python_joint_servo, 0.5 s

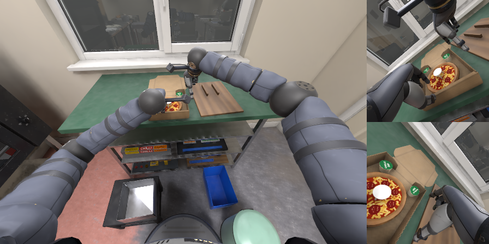R joints 94 13 -86 66 63 -71 43, 703 -31 93, 2 -8 -100, 98 20 1, 70, tips 15 -12 123, 16 102 125, 6 44 74, -10 40 66, -22 39 60. L joints 59 25 -54 117 13 -104 62, 574 95 87, 33 4 -94, -93 -13 -34, 17, tips 15 -24 125, 15 -70 125, 6 -44 74, -10 -40 66, -22 -39 60. Torso joints 579. Base. Head 0 46. Camera 131 0 442, 70 0 -72, 0 -100 0
right.servo_j([1.638, 0.234, -1.494, 1.143, 1.098, -1.238, 0.742])
right.gripper.move(0.070)
right.move_thumb(0.015, -0.012, 0.123)
right.move_index(0.016, 0.102, 0.125)
right.move_middle(0.006, 0.044, 0.074)
right.move_ring(-0.010, 0.040, 0.066)
right.move_little(-0.022, 0.039, 0.060)
left.servo_j([1.031, 0.430, -0.938, 2.050, 0.230, -1.813, 1.084])
left.gripper.move(0.017)
left.move_thumb(0.015, -0.024, 0.125)
left.move_index(0.015, -0.070, 0.125)
left.move_middle(0.006, -0.044, 0.074)
left.move_ring(-0.010, -0.040, 0.066)
left.move_little(-0.022, -0.039, 0.060)
torso.move(0.579)
base.move(0.000, 0.000, 0.000)
head.move(0.000, 0.800)

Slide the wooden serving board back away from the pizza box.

right.servo_j([1.628, 0.368, -1.482, 1.256, 1.077, -1.277, 0.792])
right.move_thumb(0.016, -0.012, 0.122)
right.move_index(0.016, 0.106, 0.123)
right.move_middle(0.006, 0.044, 0.075)
right.move_ring(-0.010, 0.040, 0.065)
right.move_little(-0.021, 0.039, 0.060)
left.servo_j([1.057, 0.337, -0.982, 1.981, 0.218, -1.766, 1.068])
left.move_thumb(0.015, -0.024, 0.124)
left.move_little(-0.021, -0.039, 0.060)
base.move(0.000, 0.000, 0.071)
